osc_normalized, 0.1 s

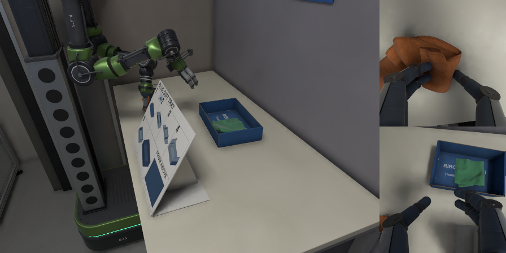R 462 -224 201, 50 0 -87, 16 -98 9, 42, tips 0 -30 145, 12 29 147, -12 29 146. L 292 -45 24, 8 14 -99, -52 -84 -16, 37, tips 0 26 145, 12 -28 146, -12 -29 146. Base. Camera 156 -1223 625, 24 81 -53, 95 -30 -4

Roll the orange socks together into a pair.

[0.000, 0.000, 0.000, 0.000, 0.000, 0.000, 0.32, 0.000, 0.000, 0.000, 0.000, 0.000, 0.000, 0.000, 0.000, 0.000, 0.003, 0.007, 0.001, 0.008, -0.007, 0.000, 0.54, 0.000, 0.000, 0.000, 0.000, 0.007, 0.000, 0.000, 0.000, 0.000, 0.000, 0.000, 0.000]
